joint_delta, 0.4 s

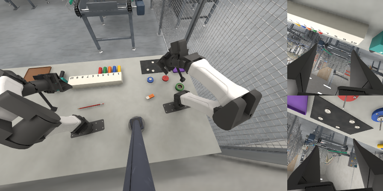R joints 9 -43 142 33 92 -28, 307 -288 128, 74 8 -67, -43 82 -38, 75. L joints -39 -19 127 51 43 -45, 306 367 124, 65 -42 -64, 35 91 -24, 75. Camera -100 -15 624, 42 -11 -90, -25 -97 0

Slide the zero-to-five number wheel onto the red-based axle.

R459588493439432579500
